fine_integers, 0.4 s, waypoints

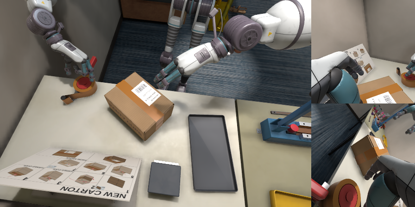R 684 -377 115, 38 1 -93, -4 100 0, 68, tips 21 -3 153, 21 118 155, 9 54 93. L 658 46 292, 1 -49 -87, -88 41 -24, 97, tips 21 0 153, 29 -117 155, 6 -116 155. Base. Camera 1032 104 784, -44 -12 -89, -33 95 3
68375,-37713,11511,-539,27540,60,6812,2133,-252,15322,2132,11770,15456,866,5429,9281,65814,4556,29217,14501,-24134,6414,9670,2149,46,15342,2945,-11684,15463,591,-11645,15459,0,0,0

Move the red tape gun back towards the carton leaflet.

68374,-37726,11470,-544,27544,70,7461,2133,-752,15322,2531,12370,15456,766,5829,11781,65823,4518,29167,14499,-24130,6404,9741,2077,113,15366,2944,-11697,15461,590,-11647,15462,3,-13,-4
